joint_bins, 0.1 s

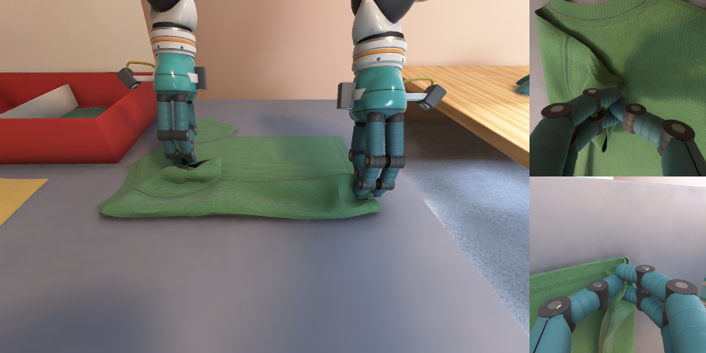R joints 101 38 -113 72 -49 76 38, 436 -140 830, -47 1 -88, -88 0 47, 0, tips 0 -4 143, 12 6 144, -12 6 145. L joints 101 27 -119 49 -43 79 28, 514 130 829, -37 0 -93, 93 0 -37, 0, tips 0 1 142, 12 -5 146, -12 -3 144. Torso joints 472. Base. Head 0 38. Camera 194 0 1036, 79 0 -62, 0 -100 0

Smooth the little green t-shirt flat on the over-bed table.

130 130 127 134 125 123 131 5 128 122 130 128 132 130 128 133 130 130 130 128 134 126 123 131 3 128 135 131 128 122 130 128 121 130 128 128 128 128 128 128
